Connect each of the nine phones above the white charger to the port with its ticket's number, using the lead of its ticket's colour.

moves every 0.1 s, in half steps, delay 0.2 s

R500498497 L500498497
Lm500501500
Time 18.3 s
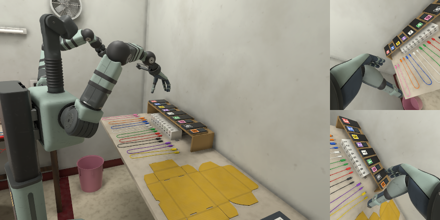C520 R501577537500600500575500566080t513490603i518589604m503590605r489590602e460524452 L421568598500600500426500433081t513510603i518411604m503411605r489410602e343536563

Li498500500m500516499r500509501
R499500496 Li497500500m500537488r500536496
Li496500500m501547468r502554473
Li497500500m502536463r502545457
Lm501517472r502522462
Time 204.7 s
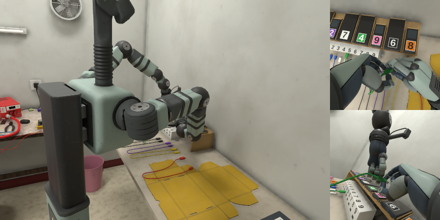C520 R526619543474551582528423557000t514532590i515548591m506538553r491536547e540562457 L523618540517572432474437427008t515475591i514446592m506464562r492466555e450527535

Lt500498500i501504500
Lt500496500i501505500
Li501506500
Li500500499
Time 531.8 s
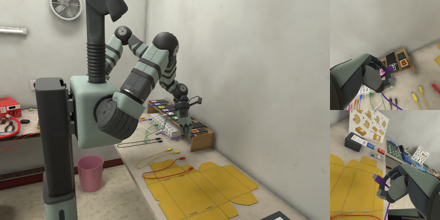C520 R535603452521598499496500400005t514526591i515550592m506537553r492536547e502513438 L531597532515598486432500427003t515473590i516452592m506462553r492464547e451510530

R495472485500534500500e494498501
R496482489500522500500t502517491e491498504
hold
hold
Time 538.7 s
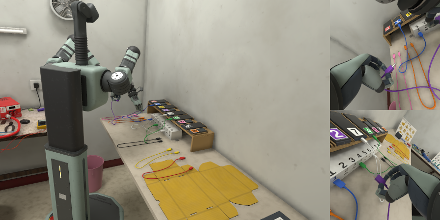C520 R470640608523597511544500410005t516526591i515549592m506537553r492536547e456538593 L422630635516598488438501421003t516473590i516452592m506462553r492464547e355527619

R542554518
R532540513
R523528509
R515516505
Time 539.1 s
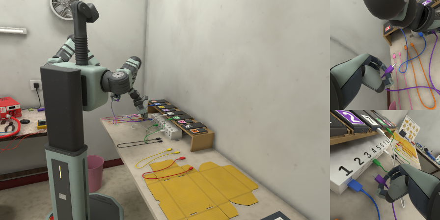C520 R481656612524596511543500410005t516526591i515549592m506537553r492536547e458553598 L422630635516598488439500421003t516473590i516452592m506462553r492464547e355527619

R506506501
hold
hold
hold
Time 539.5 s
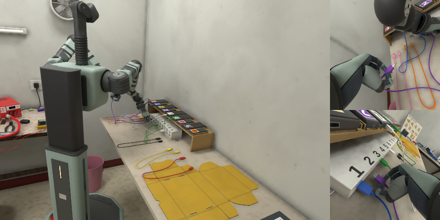C520 R484660614524596512543500410005t516526591i515549592m506537553r492536547e458558598 L422630635516598488439500421003t516473590i516452592m506462553r492464547e355527619

hold
R499498498
R497498499
hold
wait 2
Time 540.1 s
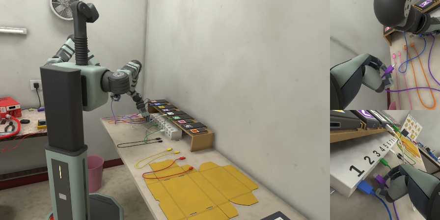C520 R484660614524596512543500410005t516526591i515549592m506537553r492536547e458558598 L422630635516598488439500421003t516473590i516452592m506462553r492464547e355527619

hold
R503496498499494503500
R507494500496488505500
R510494501494484506500 L501498497
R509496503494486506500
R508496502498492504500
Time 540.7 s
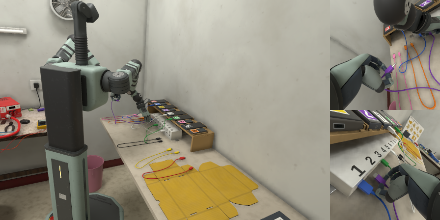C520 R485659615521597511547500412005t516526591i515549592m506537553r492536547e458557598 L422630635516598488439500421003t516473590i516452592m506462553r492464547e355527619

R506498501t499517491
R504498500
R503500498
R503500498
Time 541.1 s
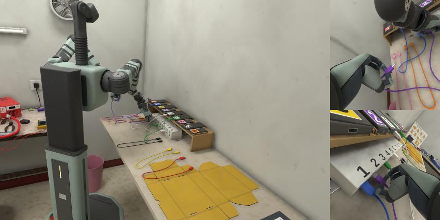C520 R486659615518598511553499415005t516526591i515549592m506537553r492536547e459556598 L422630635516598488439500421003t516473590i516452592m506462553r492464547e355527619

hold
R502500499
R502500496
R503500498
